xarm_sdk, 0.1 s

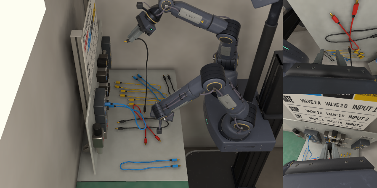R 571 -54 524, 68 15 -71, 26 -97 5, 13. L 414 76 122, -13 -55 -83, 96 -27 3, 39. Base. Camera 554 1254 1466, -2 -71 -71, -100 2 0
right.set_servo_cartesian([571.1, -54.3, 523.7, 176.0, -44.3, 17.7])
right.set_gripper_position(103)
left.set_servo_cartesian([413.8, 75.7, 122.4, 178.0, 34.3, 73.4])
left.set_gripper_position(302)
base.move(0.0, 0.0, 0.0)

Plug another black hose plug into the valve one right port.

right.set_servo_cartesian([555.3, -60.3, 520.0, 176.0, -44.2, 16.2])
right.set_gripper_position(4)
left.set_servo_cartesian([416.1, 63.4, 115.5, 178.7, 35.9, 74.3])
